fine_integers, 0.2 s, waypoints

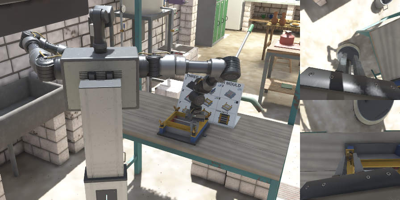R 169 -518 955, 0 0 -100, 38 93 0, 21. L 398 199 1074, 0 0 -100, 31 -95 0, 20. Base. Camera -1426 -82 1933, 90 -10 -43, -10 -99 1
16877,-51772,95540,-6024,-30826,-2,2051,39811,19938,107433,-31014,-4935,-23,1974,0,0,0

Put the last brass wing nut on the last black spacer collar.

16922,-51697,95425,-6056,-30816,-5,4551,39852,19942,107427,-31013,-4935,-16,1974,5,0,-5
